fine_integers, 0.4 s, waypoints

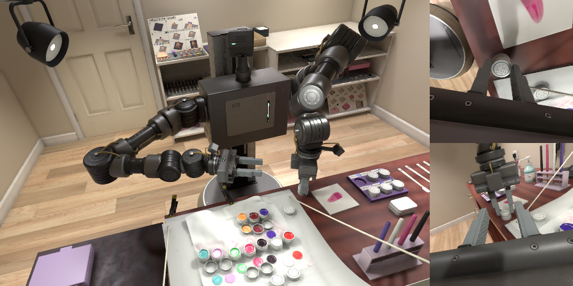R 457 -105 96, 45 89 0, 89 -45 -2, 42. L 513 25 26, 0 1 -100, 88 -48 0, 30. Base. Camera 1029 -355 623, -81 17 -57, 26 96 -8
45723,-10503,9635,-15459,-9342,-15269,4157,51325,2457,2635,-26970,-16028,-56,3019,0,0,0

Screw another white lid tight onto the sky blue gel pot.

45776,-10487,9640,-15462,-9342,-15266,4158,51338,2445,3220,-26761,-16373,-52,104,0,0,3
